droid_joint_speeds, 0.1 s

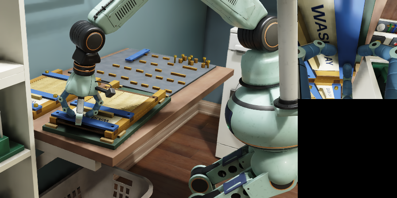R joints -36 41 79 -17 48 1, 488 336 50, 13 -4 -99, 70 72 6, 38, tips 0 -29 133, 24 15 133, -21 12 131. Torso joints 186. Base. Camera 148 1351 550, 12 -92 -38, -99 -15 4

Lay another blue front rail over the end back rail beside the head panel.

[0.12, -0.19, 0.17, 0.09, 0.00, -0.08, 0.68, 0.000, 0.000, 0.000, 0.012, 0.007, 0.000, -0.019, 0.012, 0.005, 0.000, 0.000, 0.000, 0.00]
